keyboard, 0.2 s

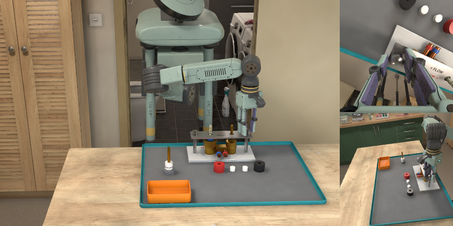R 288 764 1693, 0 100 0, -90 0 -44, 34. Base. Camera 879, 0 38 92, 100 0 0

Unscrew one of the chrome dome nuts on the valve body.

> r1 e24
